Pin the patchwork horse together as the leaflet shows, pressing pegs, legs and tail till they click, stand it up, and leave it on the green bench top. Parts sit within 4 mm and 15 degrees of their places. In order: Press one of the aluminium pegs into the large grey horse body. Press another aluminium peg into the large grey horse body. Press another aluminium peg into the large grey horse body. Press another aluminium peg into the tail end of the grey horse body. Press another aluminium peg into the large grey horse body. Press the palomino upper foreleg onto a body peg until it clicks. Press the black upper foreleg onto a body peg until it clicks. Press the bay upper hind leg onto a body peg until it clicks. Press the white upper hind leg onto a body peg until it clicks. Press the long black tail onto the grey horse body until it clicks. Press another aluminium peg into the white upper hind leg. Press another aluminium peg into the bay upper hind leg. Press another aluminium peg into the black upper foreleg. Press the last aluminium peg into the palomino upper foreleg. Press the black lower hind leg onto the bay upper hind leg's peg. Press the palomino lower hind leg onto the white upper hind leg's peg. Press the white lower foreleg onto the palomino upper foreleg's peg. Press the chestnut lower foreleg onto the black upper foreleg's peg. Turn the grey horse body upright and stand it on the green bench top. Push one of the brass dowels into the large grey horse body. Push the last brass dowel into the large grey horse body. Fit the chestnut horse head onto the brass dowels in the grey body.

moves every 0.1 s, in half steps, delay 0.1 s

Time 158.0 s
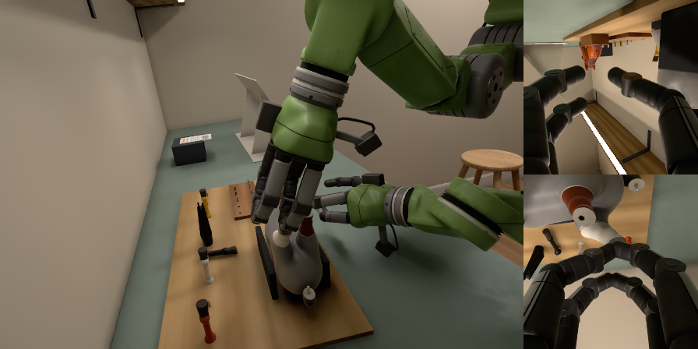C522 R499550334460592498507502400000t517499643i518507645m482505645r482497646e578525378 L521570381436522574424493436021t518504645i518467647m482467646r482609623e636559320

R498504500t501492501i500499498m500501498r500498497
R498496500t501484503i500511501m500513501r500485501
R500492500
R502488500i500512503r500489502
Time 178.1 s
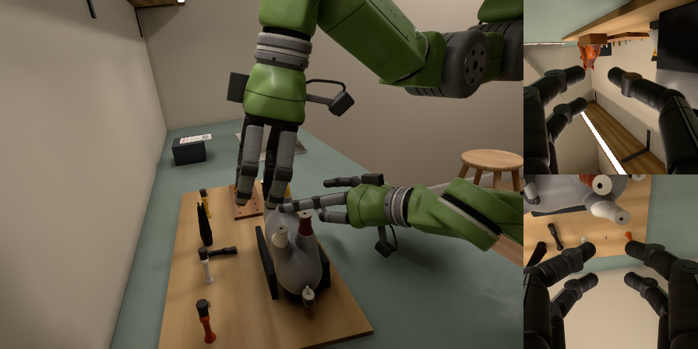C522 R494542338471596493514498401027t518479646i518521647m482521647r482478646e571516379 L521570381435522573424493435021t518504645i518467647m482467646r482608624e636560320

R458528553508434501500
R458526553508434501500
R458524551506434500500i500506502m500506502
R458528551506432498500
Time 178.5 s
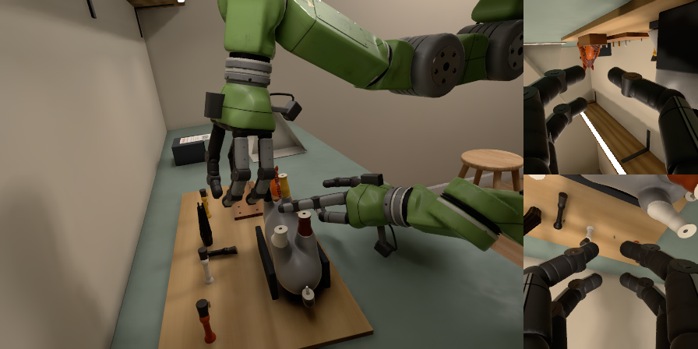C522 R485548349477596485559502419022t518480646i518518646m482518646r482481646e565515386 L521570381435522573424493435021t518504645i518467647m482467646r482608624e637560320

R456526551506432500500
R456526553508434501500
R458526551508434501500
R458524551506434500500
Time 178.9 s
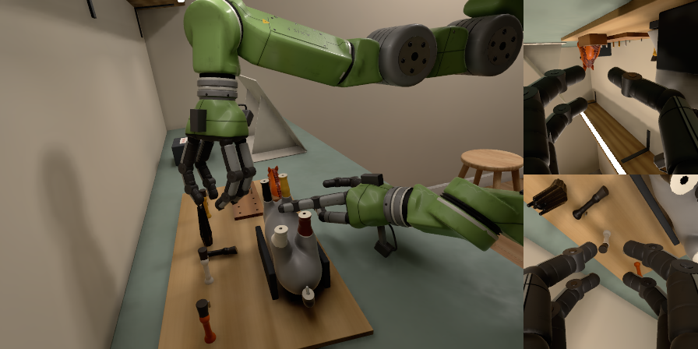C522 R476553360487597481591504458025t518480646i518520647m482520647r482480646e557510392 L521570381435522573424493435021t518504645i518467647m482467646r482608624e637560320

R458526549506434500500
R458526547506436502500
R469534534506454502500e461478511 Le498500500
R482540519504474502500e477504506
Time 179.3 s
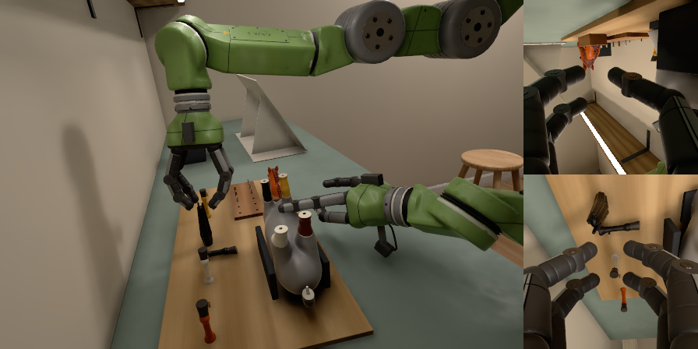C522 R467559370497598481600504506025t518480646i518521647m482521647r482480646e545499397 L521570381435522573424493435021t518504645i518467647m482467646r482608623e637560320

R493540507502488502500e490512501 Le500500500
R498530502e496510500
R500520498e500506498
R502516498e502506498
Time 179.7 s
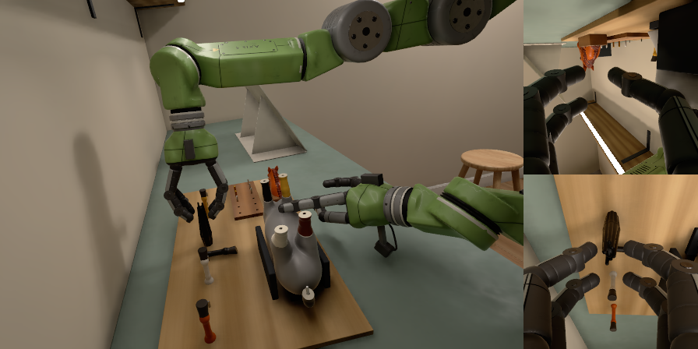C522 R465567373498598482598505518025t518480646i518521647m482521647r482480646e542500397 L521570381435522573424493435021t518504645i518467647m482467646r482608623e637560320

Re500502500
hold
hold
hold
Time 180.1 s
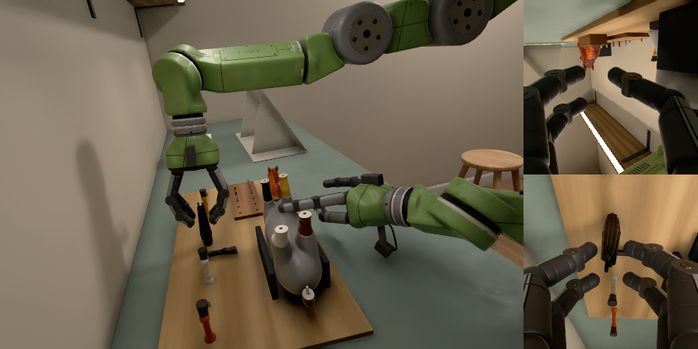C522 R465569373498598482598505518025t518480646i518521647m482521647r482480646e542500397 L521570381435522573424493435021t518504645i518467647m482467646r482608623e637560320

hold
R502500498
R502498498
hold
R500500498
hold
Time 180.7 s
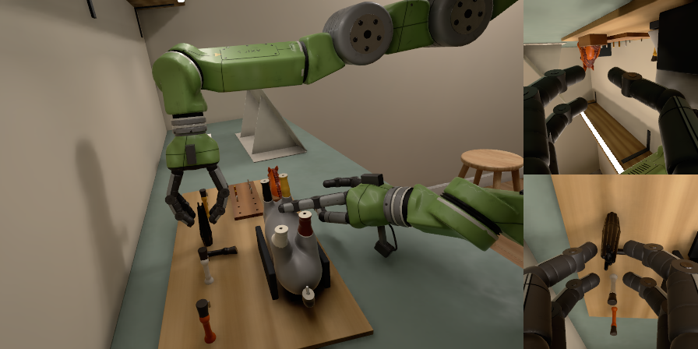C522 R465569373498598482598505518025t518480646i518521647m482521647r482480646e542501397 L521570381435522573424493435021t518504645i518467647m482467646r482608623e637560320

hold
Rt500505500i500494500m500494500r500504500
hold
R500500500
Rt500505500i500494499m500494499r500504500
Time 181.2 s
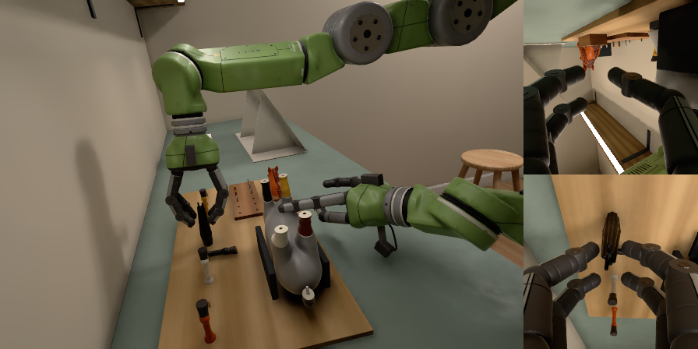C522 R465569373498598482598505518018t518483646i518517647m482517647r482482646e542500397 L521570381435522573424493435021t518504645i518467647m482467646r482608623e637560320

Ri500494500m500494500r500504501
Rt501500500i500499500r500504500
Rm500495500r500505500
Rm500494500r500506500
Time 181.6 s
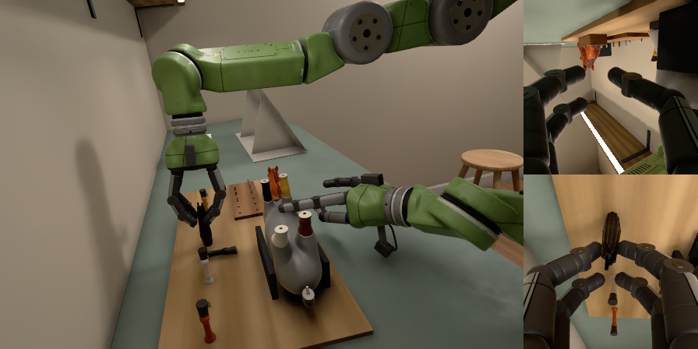C522 R465569373498598482598505518013t518485647i518514648m482511647r482486647e542500397 L521570381435522573424493435021t518504645i518467647m482467646r482608623e637560320

Rm500494500
Rr500505500
R500496498r500505500
R500490498t500509497i500487495m500488494r500512495
